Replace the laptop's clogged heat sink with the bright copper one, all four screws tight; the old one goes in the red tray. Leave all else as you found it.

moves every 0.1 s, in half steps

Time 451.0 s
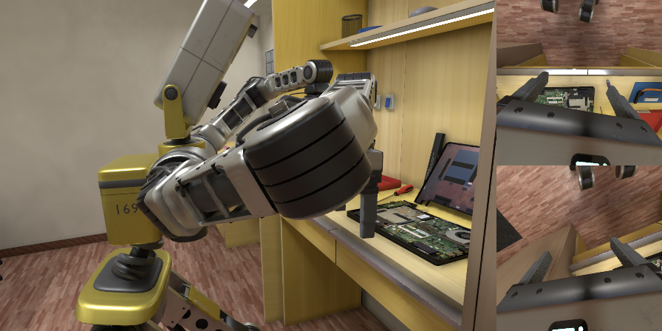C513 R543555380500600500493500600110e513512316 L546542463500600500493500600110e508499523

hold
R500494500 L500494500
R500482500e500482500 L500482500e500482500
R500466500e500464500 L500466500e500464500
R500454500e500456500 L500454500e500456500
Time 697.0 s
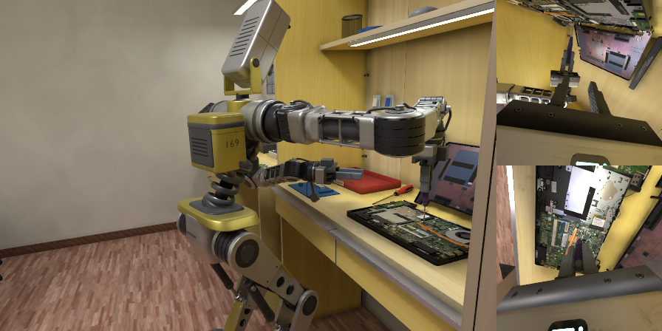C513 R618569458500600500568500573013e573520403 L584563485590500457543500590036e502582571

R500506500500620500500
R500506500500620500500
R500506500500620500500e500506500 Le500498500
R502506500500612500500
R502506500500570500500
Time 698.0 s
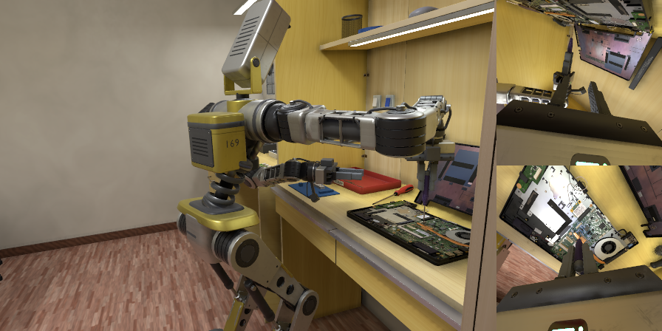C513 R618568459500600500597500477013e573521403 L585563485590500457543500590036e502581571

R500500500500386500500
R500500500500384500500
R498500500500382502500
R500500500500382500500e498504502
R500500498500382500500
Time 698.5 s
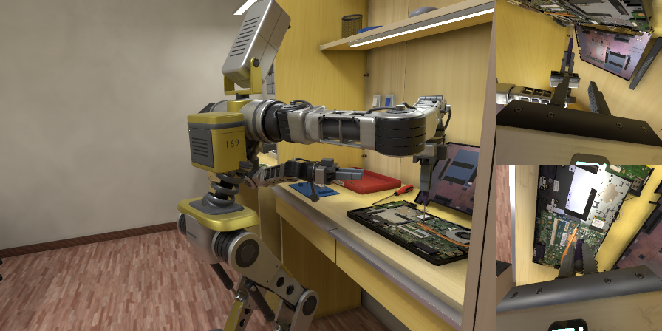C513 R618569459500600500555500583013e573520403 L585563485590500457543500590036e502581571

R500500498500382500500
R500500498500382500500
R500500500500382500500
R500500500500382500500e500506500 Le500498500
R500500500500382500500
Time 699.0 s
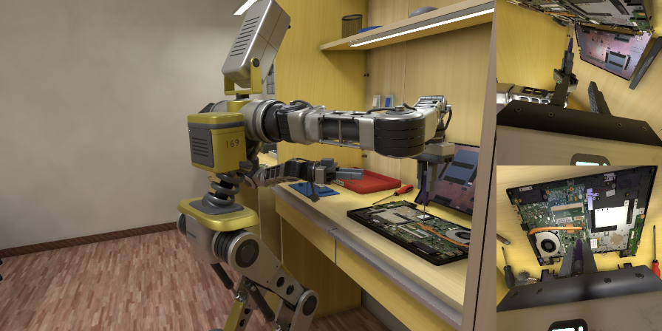C513 R618568458500600500458500591013e572521402 L585563485590500457543500590036e502581571

R500500498500382500500
R500500498498382500500
R502500500500382500500
R502500500500382500500
R500500500500382500500
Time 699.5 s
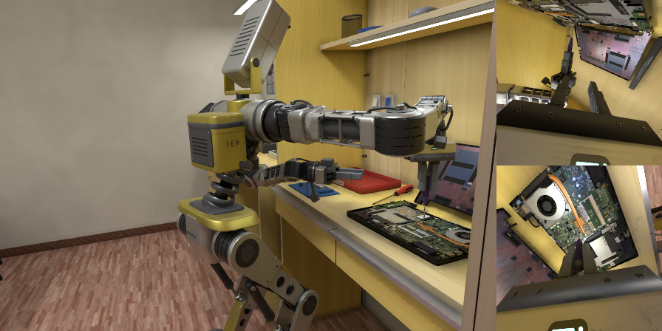C513 R618568458500600500400500491013e573520402 L585563485590500457543500590036e502581571

R500500500500382500500e500504502
R500500500500382500500
R502500500500382500500
R502500502500382500500
R500500502500382500500
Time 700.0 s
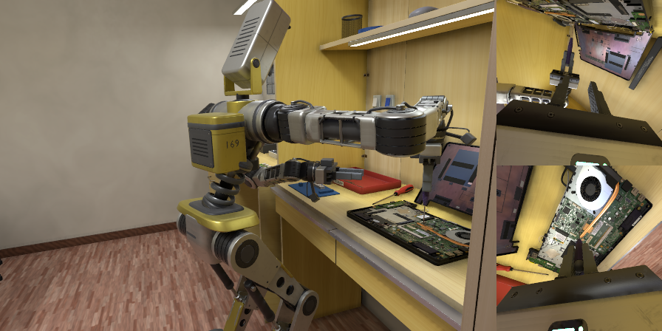C513 R618569458499600500455500411013e573520403 L585563485590500457543500590036e502582571

R500500500500382498500
R500500500500382500500e500506500 Le500498500
R500500502500382500500
R502500502500390500500
R500506500500432500500
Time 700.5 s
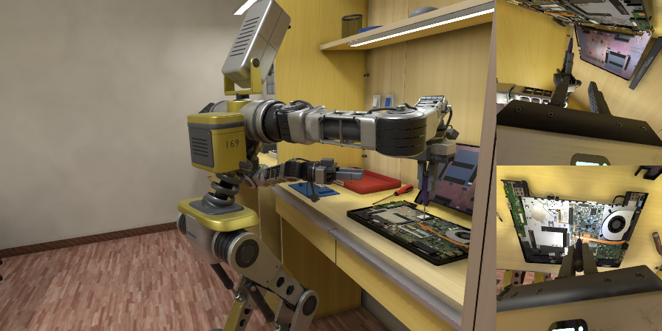C513 R618569459500600500564500423013e573521403 L585563485590500457543500590036e502581571

R500510500
R498508500500496500500
hold
hold
R500506498500552502500
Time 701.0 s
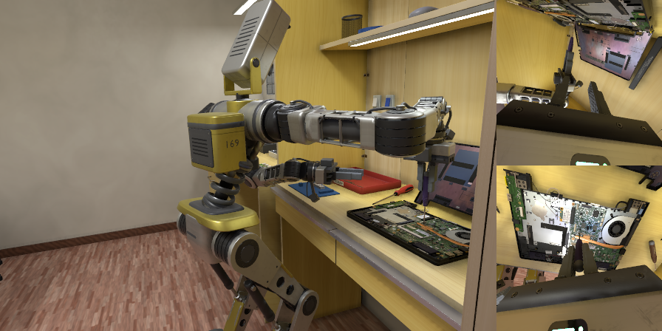C513 R618569459501600500564499423013e573521403 L584563485590500457543500590036e502581571

R500508498502602502500
R501508496500618500500
R498508498500620500500
R498508498500620500500e497506497 Le500498500
R498508498502620500500e496508499 Le495502497
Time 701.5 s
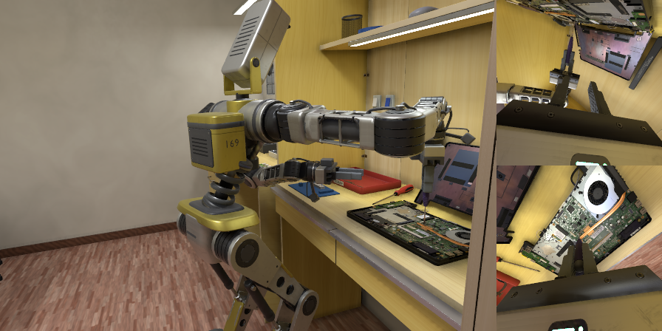C513 R618569458501600500460500408013e573521403 L584563485590500457543500590036e502581571

R499508496502620502500e497502497
R498508498502620502500e498502500
R498508498500620502500
R496508499500620500500
R496508499500622500500
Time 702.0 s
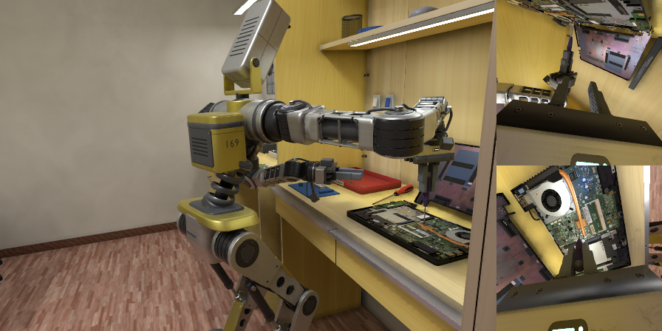C513 R618569458501600500400501496013e572521402 L584563485590500457543500590036e502582570

R498506500500622500500
R498506500500620502500
R498506500500620502500
R498506500500620500500e500506500 Le500498500
R498506502500620500500
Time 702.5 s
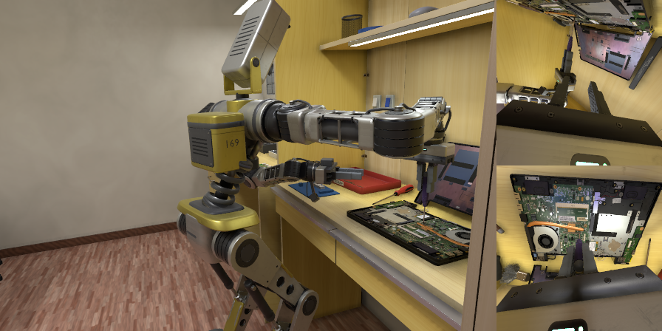C513 R617569458501600500453500588013e572521402 L584563485590500457543500590036e502581570

R500506502500622500500
R500506502500622500500
R500506502500620500500
R500506500500620500500
R500506500500620500500e500504502
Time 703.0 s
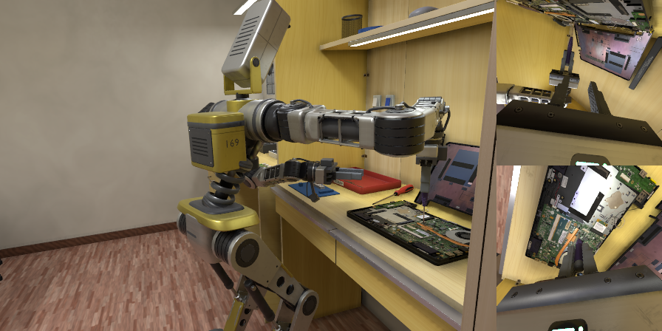C513 R617569459501600500559500580013e572520402 L584563485590500457543500590036e502581570

R502506500500620502500
R502506500500620502500
R502506500500622500500
R500506498500622500500
R500506498500612500500
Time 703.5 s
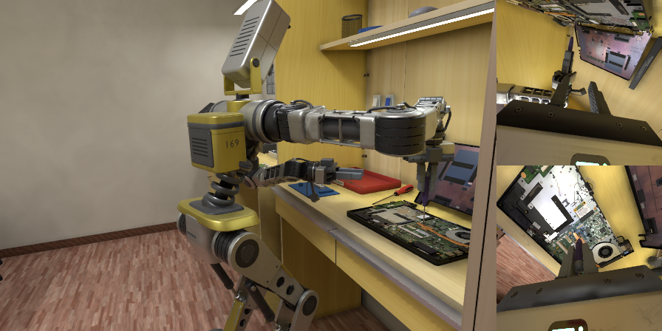C513 R618569459500600500598500482013e573520403 L584563485590500457543500590036e502582571

R500506498500570502500
R500506500500526502500
R500502500
R498496500500494500500
R498496498500452500500e498508500 Le500498500
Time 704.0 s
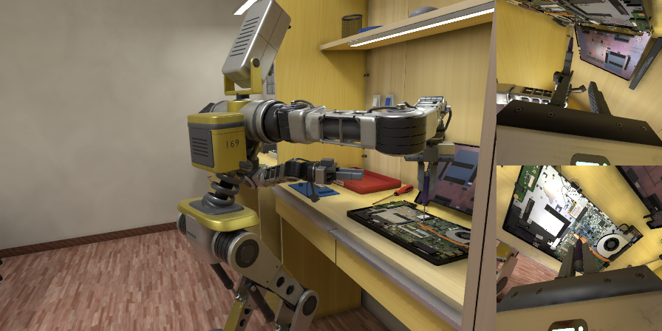C513 R618569459500600500595500469013e573520403 L585563485590500457543500590036e502582570

R498496498500408500500
R500498500500388500500
R498502500500382500500
R500500500500382500500
R500500500500382500500
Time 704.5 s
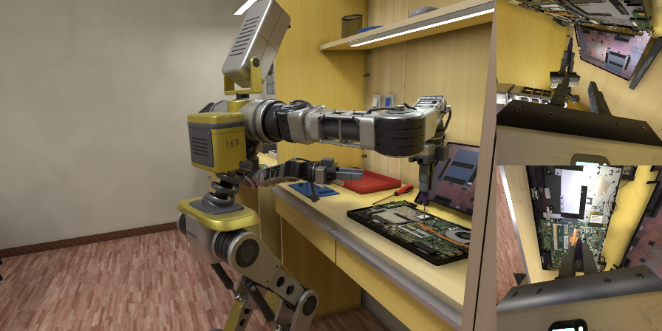C513 R618569458500600500572500569013e573520402 L585563485590500457543500590036e502581571

R500500500500382500500
R498500498500382500500e500504502
R500500498500382500500
R500500498500382500500
R500500500498382500500
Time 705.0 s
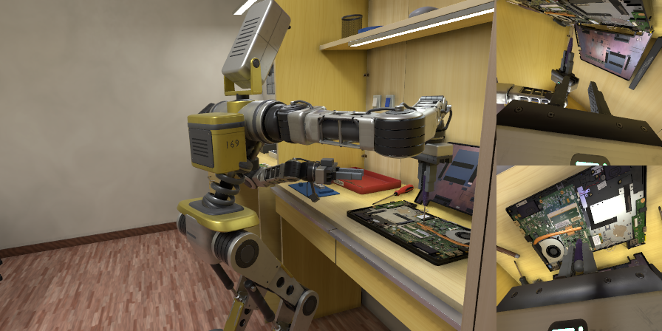C513 R618569458500600500469500595013e572521402 L585563485590500457543500590036e502582571

R500500500498382500500
R500500500500382500500
R500500498500382500500e500506500 Le500498500
R502500498500382500500
R502500500500382500500
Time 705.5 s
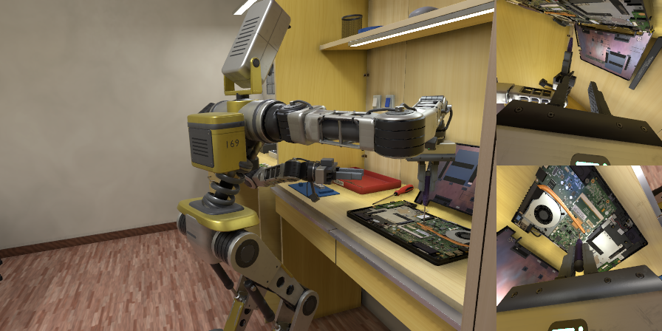C513 R618569458500600500401500514013e572521402 L585563485590500457543500590036e502581571

R500500500500382500500
R500500500500382500500
R502500500500382500500
R502500500500382500500
R500500500500382500500e502506500 Le500498500
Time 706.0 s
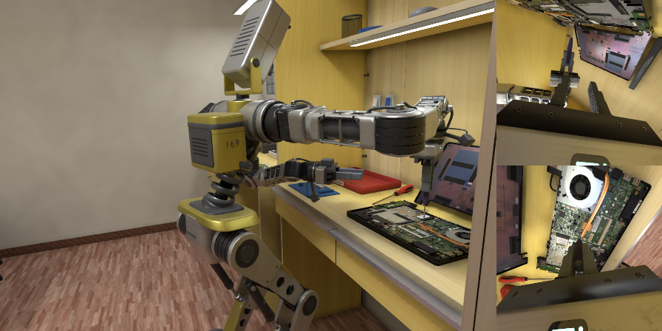C513 R618569458500600500445500417013e573520403 L585563485590500457543500590036e502581571

R500500502500382500500
R502500502500382498500
R500500502500382500500
R500500500500382500500
R500500500500390500500
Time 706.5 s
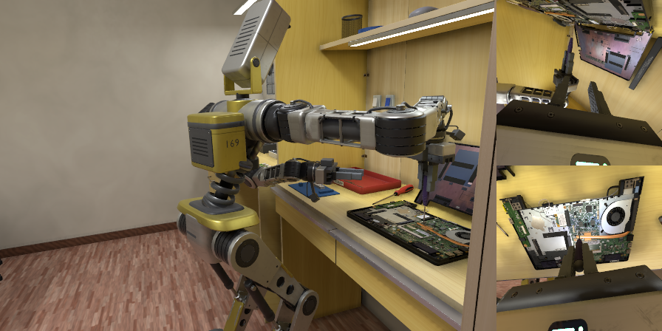C513 R618569458500600500551500414013e573520403 L585563485590500457543500590036e502581571

R500506500500432500500
R500510502500476500500
hold
hold
hold
R500508498502550500500
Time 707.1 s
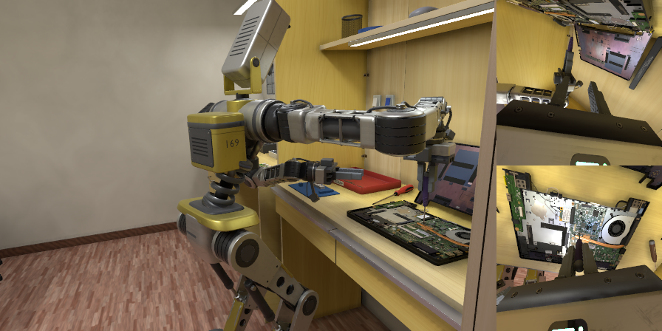C513 R618569459500600500567500426013e573520403 L584563485590500457543500590036e502581571

R500508498502600500500e496506499
R500508498500618500500e498506502
R500508500500620500500e498504502
R500508498500622500500e498502500
R498508498502622500500
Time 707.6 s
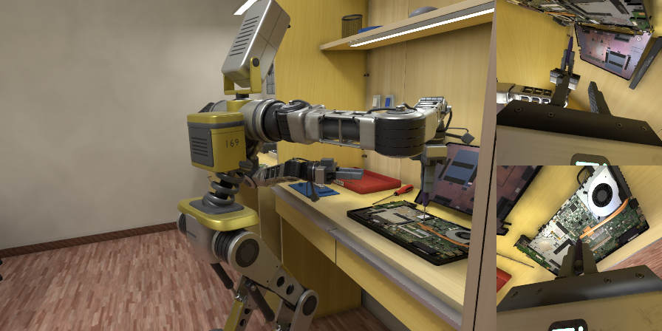C513 R618569458500600500471500404013e573521403 L584563485590500457543500590036e502581571

R498508498502620500500
R498508500500620500500
R500508500500620502500
R500508500500620502500
R498508500500622500500e496506501
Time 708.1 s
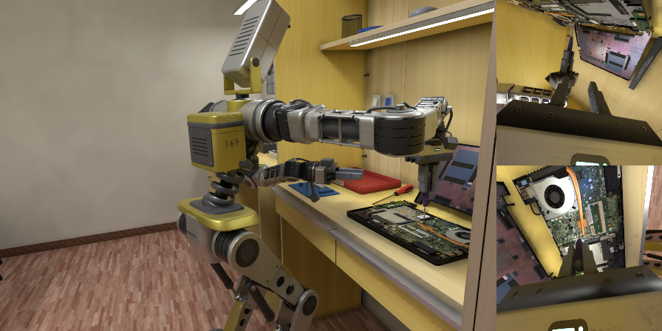C513 R618569458500600500401500485013e573520403 L584563485590500457543500590036e502581571

R498508500500622500500
R498508500502620500500
R498508500500620500500
R500508502500620500500
R500508500500620500500
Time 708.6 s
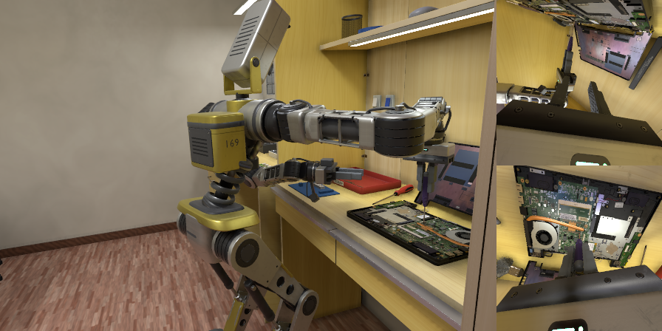C513 R618569458500600500444501583013e572520402 L584563485590500457543500590036e502581571

R500508500502620500500
R500508500502622500500e496506501
R500508502500622500500e502506502
R500508502500620500500e502500500
R500506500500620500500
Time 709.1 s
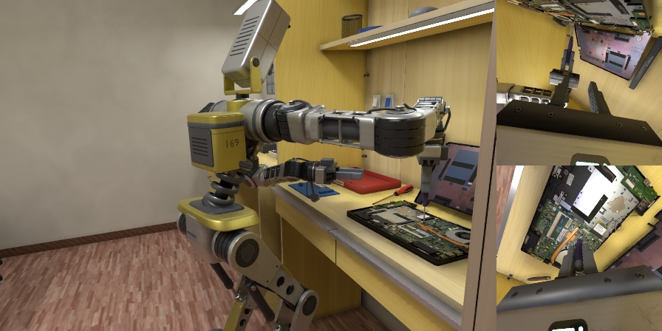C513 R618569458501600499550500587013e573521403 L584563485590500457543500590036e502581571

R502506500502620500500
R502508500502622500500
R502506500500622500500e498506502
R500506500500620500500
R500506500502612500500
